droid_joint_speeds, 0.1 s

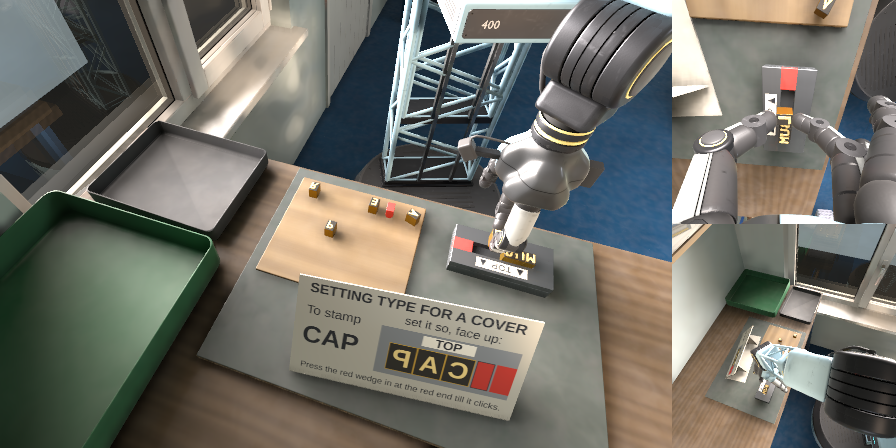R joints -24 38 -45 122 48 36 145, 602 -122 101, 5 -1 -100, -94 34 -5, 17, tips 0 -21 176, 30 105 171, 0 20 178, -30 106 171. Torso joints 507. Camera 928 -388 568, -59 3 -81, 3 100 1

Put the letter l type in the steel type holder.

[-0.09, 0.08, -0.06, -0.06, -0.11, 0.10, 0.16, 0.98, 0.000, 0.000, 0.000, 0.000, 0.000, 0.000, 0.000, 0.000, 0.000, 0.000, 0.000, 0.000, 0.000]
